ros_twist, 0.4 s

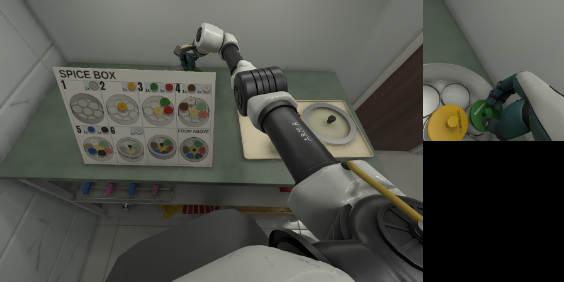R 765 -212 68, 8 4 -100, 98 20 8, 17, tips 16 31 124, 24 64 125, 6 63 124, -10 43 56, -22 41 51. Base. Camera 100 -31 591, 48 -22 -85, -37 -93 3

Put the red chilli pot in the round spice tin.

twist: {linear: {x: -0.080, y: -0.063, z: 0.073}, angular: {x: 0.00, y: -0.01, z: 0.13}}
gripper: {position: 0.026}
thumb: {thumb_x: 0.000, thumb_y: -0.010, thumb_z: -0.001}
index: {index_x: 0.000, index_y: 0.010, index_z: 0.000}
middle: {middle_x: 0.000, middle_y: 0.009, middle_z: 0.002}
ring: {ring_x: 0.000, ring_y: -0.005, ring_z: 0.012}
little: {little_x: 0.001, little_y: -0.004, little_z: 0.012}
cmd_vel: {linear: {x: 0.000, y: 0.000}, angular: {z: 0.000}}
